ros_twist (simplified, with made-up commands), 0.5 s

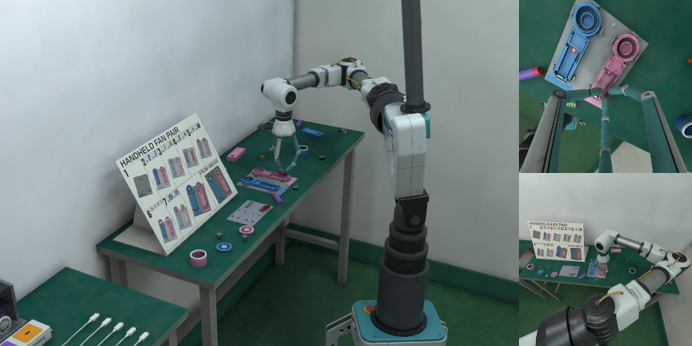R 390 -350 38, 0 0 -100, -47 -88 0, 13, tips 0 -13 199, 11 7 200, -11 6 199. Base. Camera 551 1823 1097, -3 -90 -44, -100 3 0

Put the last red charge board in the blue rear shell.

twist: {linear: {x: 0.034, y: 0.109, z: 0.021}, angular: {x: 0.00, y: 0.00, z: 0.56}}
gripper: {position: 0.016}
thumb: {thumb_x: 0.000, thumb_y: 0.000, thumb_z: 0.000}
index: {index_x: 0.002, index_y: 0.002, index_z: 0.000}
middle: {middle_x: -0.002, middle_y: 0.002, middle_z: 0.000}
cmd_vel: {linear: {x: 0.000, y: 0.000}, angular: {z: 0.000}}
